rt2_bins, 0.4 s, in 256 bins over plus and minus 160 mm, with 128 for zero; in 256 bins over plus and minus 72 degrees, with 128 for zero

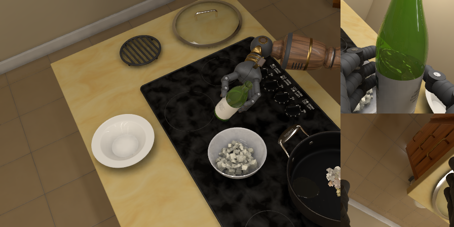R 699 -236 1114, 0 0 -100, 0 100 0, 126, tips 0 -75 145, 23 74 147, 0 74 147, -23 74 147. L 630 596 1129, 14 99 -6, 89 -10 45, 54, tips 0 39 144, 23 -33 146, 0 -33 147, -23 -33 147. Camera 374 1455 2244, 31 -54 -79, -93 -33 -14

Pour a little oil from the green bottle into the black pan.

0 128 128 128 128 128 128 0 128 128 128 128 128 128 128 128 128 128 128 128 152 102 123 134 146 108 176 128 128 128 128 128 128 128 128 128 128 128 128
